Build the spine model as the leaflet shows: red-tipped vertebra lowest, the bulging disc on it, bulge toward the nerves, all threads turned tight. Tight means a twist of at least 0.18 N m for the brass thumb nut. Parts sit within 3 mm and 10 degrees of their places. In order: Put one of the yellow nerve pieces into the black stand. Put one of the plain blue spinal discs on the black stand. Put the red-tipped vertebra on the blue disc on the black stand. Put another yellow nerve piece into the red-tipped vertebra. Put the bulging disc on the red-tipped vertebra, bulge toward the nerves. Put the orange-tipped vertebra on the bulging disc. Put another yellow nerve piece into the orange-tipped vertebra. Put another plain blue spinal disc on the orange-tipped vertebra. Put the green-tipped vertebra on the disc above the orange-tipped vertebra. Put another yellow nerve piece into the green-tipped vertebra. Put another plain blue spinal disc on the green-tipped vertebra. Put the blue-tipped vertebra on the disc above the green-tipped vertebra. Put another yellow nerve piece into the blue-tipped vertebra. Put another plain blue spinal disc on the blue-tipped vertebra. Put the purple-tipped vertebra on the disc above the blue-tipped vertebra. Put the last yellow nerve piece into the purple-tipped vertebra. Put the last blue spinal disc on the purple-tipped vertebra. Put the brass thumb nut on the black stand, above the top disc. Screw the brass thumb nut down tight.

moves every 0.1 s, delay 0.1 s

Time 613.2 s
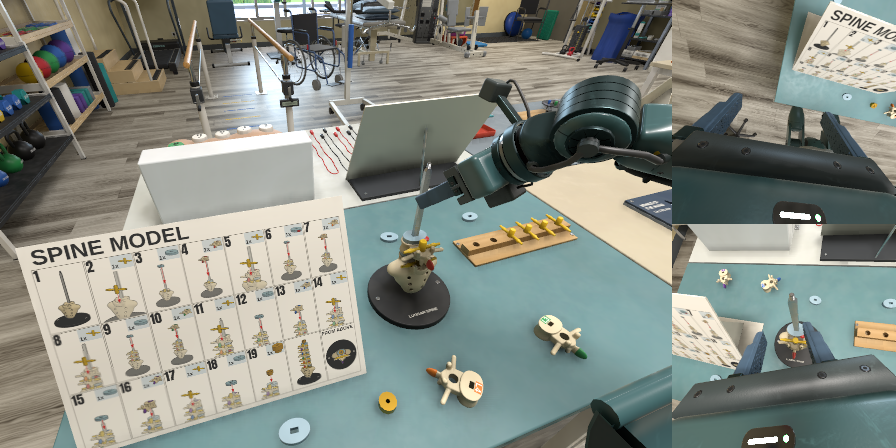C538 R537571352456573552577500564051e624544284 L404545283501600500595500532110e375512217 E482538

R500471497500480499500
R499471497500480499500
R499472497500479500500
R500474495500479500500
R502477492500480500513
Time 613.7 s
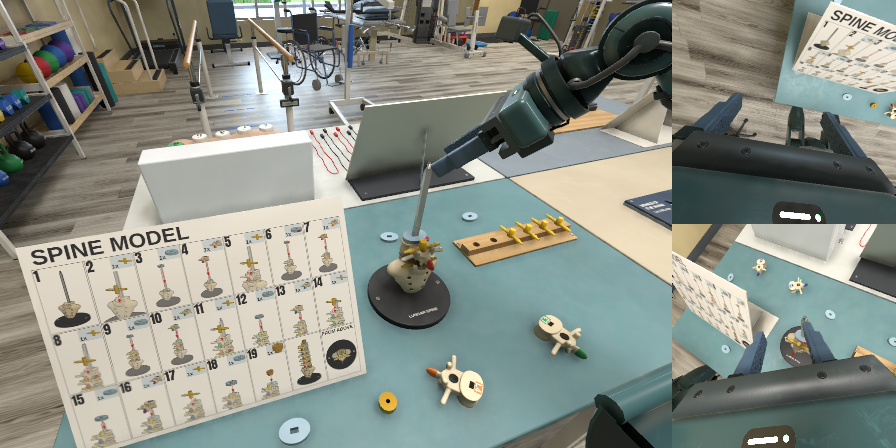C538 R537557351442573535551500586051e623541286 L404545283500600500595500532110e375512217 E482538

R504483486500480500500
R506490480500480500500
R508496475500480500500
R509500472500480500500
R509501471499479500500
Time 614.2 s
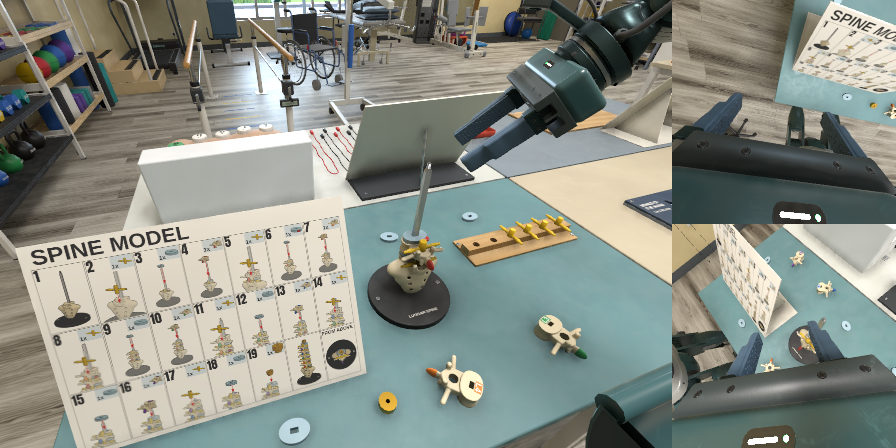C538 R540549342432573510514499599064e623541286 L404545283500600500595500532110e375512217 E482538

R509501471499479499500
R509500472500480499500
R509500471500480500500
R510500471499480500500
R510501471499480500500
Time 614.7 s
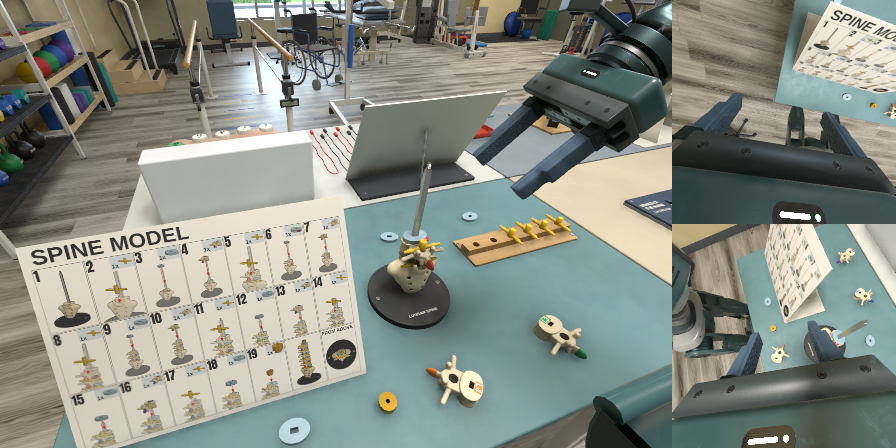C538 R545549326433573485477499597064e624543283 L404545283500600500595500532110e375512217 E482538

R510500471500480500500
R509501472500480500500
R508504475500480499500
R508508479499479499500
R506515485499479500500
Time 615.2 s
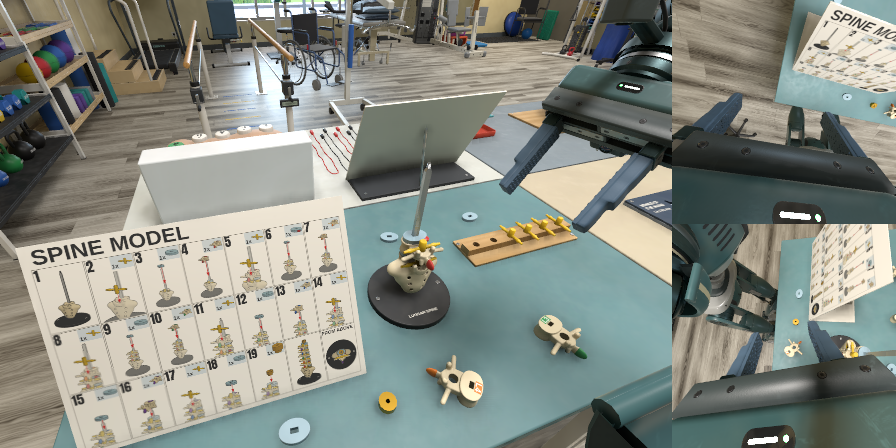C538 R550551312443573463444499583064e625544282 L404545283500600500595500532110e375512217 E482538

R503521491500480500500
R502526495500480499500
R502528498500480499500
R502530499500480500500e493494512 Le501500500
R501530499500480500500
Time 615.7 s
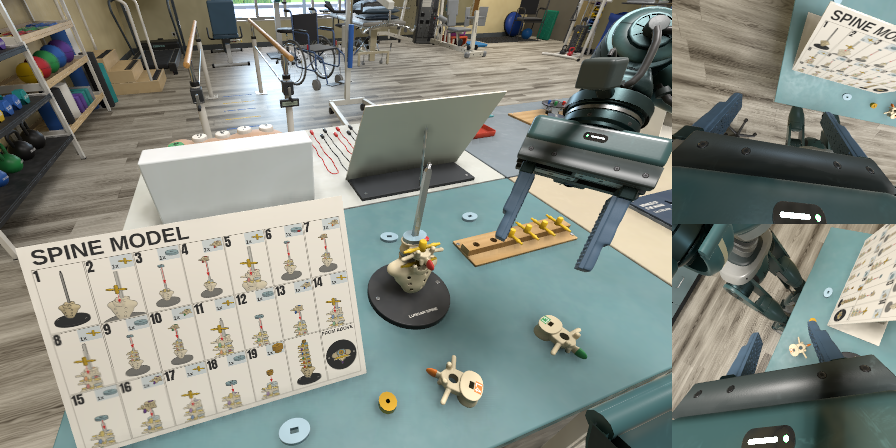C538 R552563308461573444418500557064e623543286 L404545283500600500595500532110e375512217 E482538

R501528499500480500500
R501529499500480500500
R502529499500480500500
R502530499500480499500
R501530499500480499500
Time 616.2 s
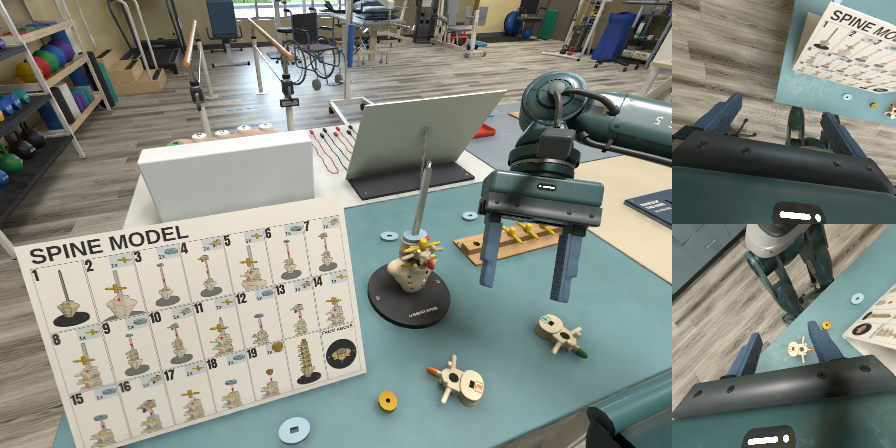C538 R552577308483573434403500524064e618540294 L404544283500600500595500532110e376512217 E482538

R501529499501480500500
R502529499501480500500e486497517
R502529500500480500500
R501529500500480500500
R501529500500480500500
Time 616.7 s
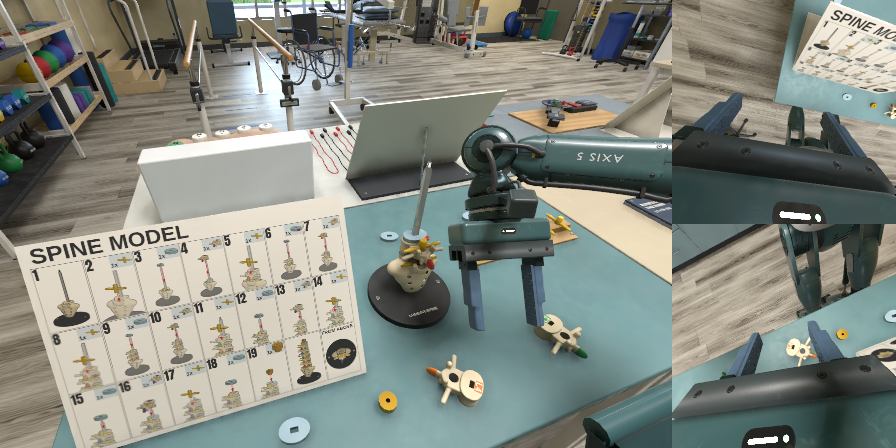C538 R553593307508573432401500488064e611539303 L404545283500600500595500532110e376512217 E482538

R501529499501480500500
R501529500501480500500
R501529500500480500500
R501529500500480500500
R502529500500481500500
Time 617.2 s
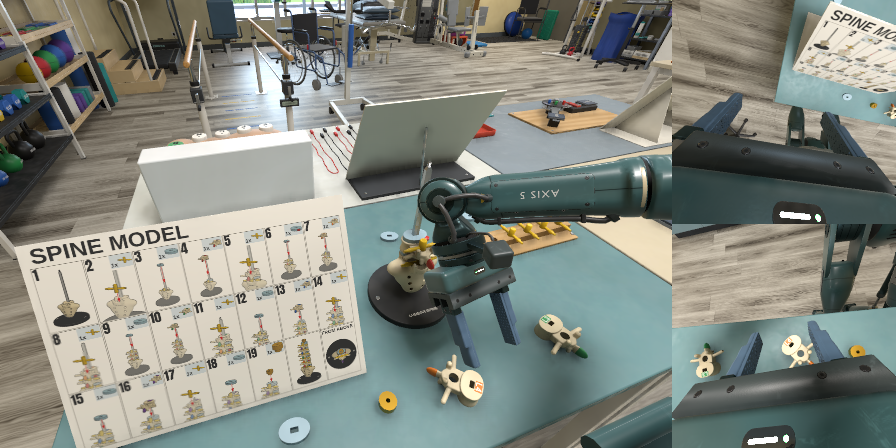C538 R554608307532573439412500453064e602543312 L404545283500600500595500532110e376512217 E482538

R501529500500481500500e483506513
R501527500501482500500
R501523500501484500500
R501516500500488500500
R500510501500493500500
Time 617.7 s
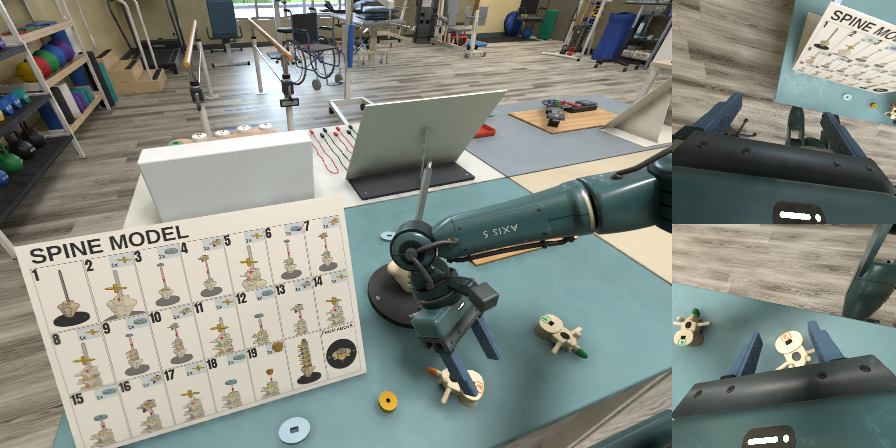C538 R555622307549573452431500428064e593547318 L404544283500600500595500532110e376511217 E482538

R500505500500497500500
R500502500
hold
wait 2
R500503500
R500508500
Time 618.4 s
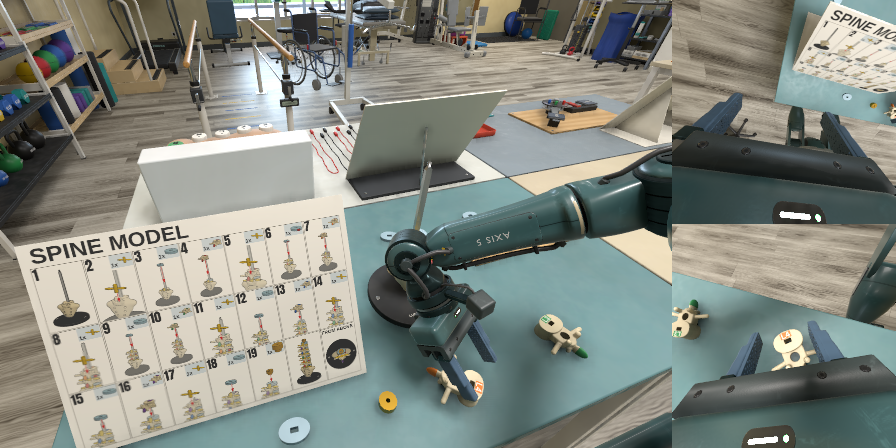C538 R555624307551573455434500425064e591548319 L404544283500600500595500532110e376511217 E482538

R500515499500499500500
R500519499500499500491
R500517499
R500512500
R500506500
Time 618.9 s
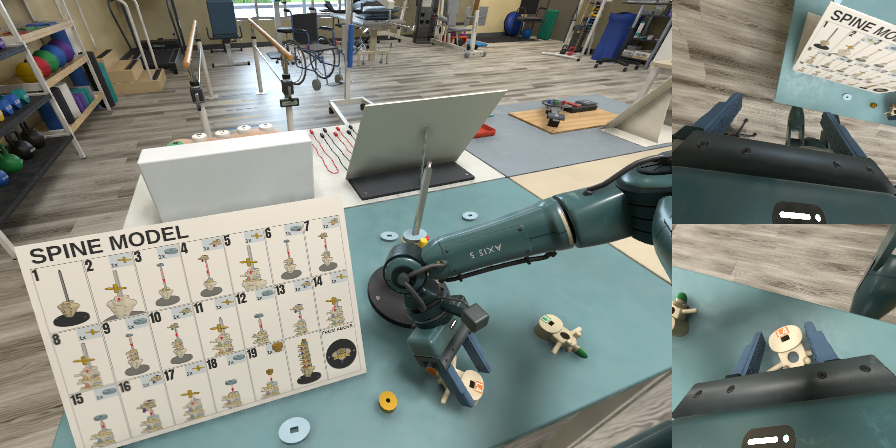C538 R555630307552573455435500424056e589552320 L404544283500600500595500532110e376511217 E482538

hold
hold
R500500500501500501479
hold
R500500500500500500500
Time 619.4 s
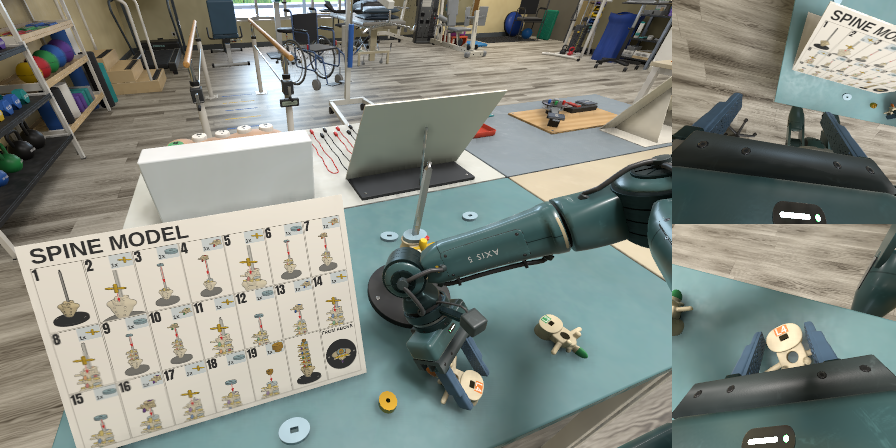C538 R555632307552573455434500424055e589552320 L404544283500600500595500532110e376512217 E482538

hold
hold
hold
R500496500
R500492500
R500485500500501500500
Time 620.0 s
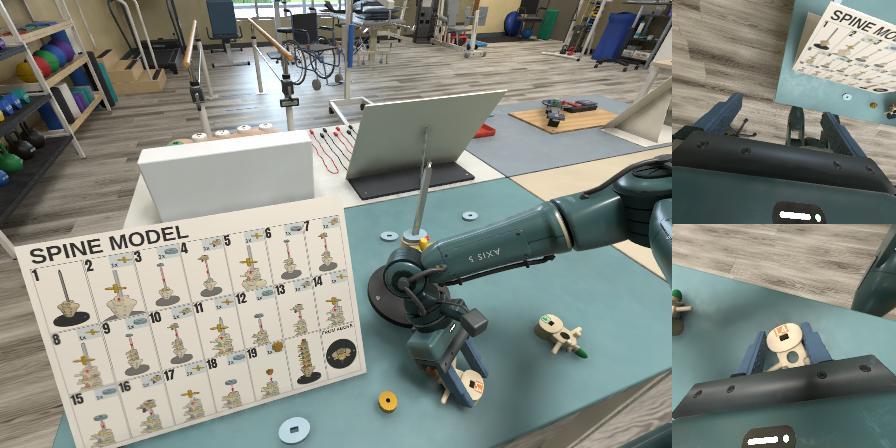C538 R555632307551573455434500424047e589552320 L404544283500600500595500532110e376512217 E482538

R500478500500503500500
R500474500500507500500e510486495
R500474500500510500500e512487494
R500476500500515500500e513489491
R499478500500518500500 Le499503502
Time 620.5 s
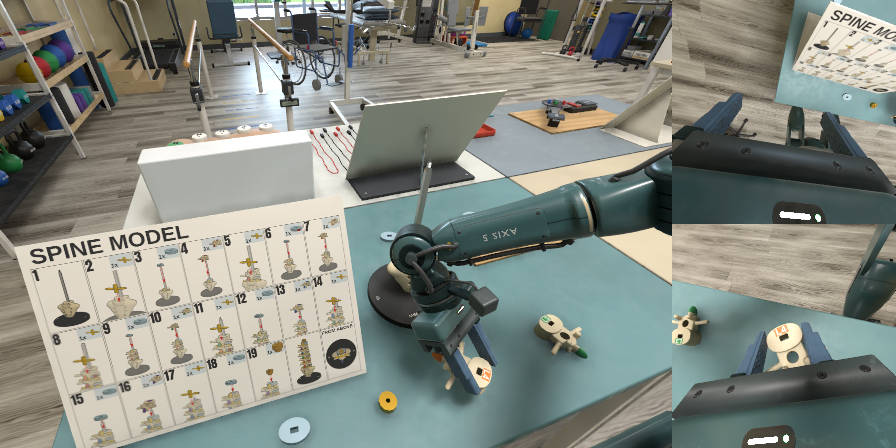C538 R555622307548574452430500429047e594547318 L404545283500600500595500532110e376511217 E482538

R499478500499520500500
R499478500499520500500
R499478500500520500500
R499478500500520500500
R498478500500520500500
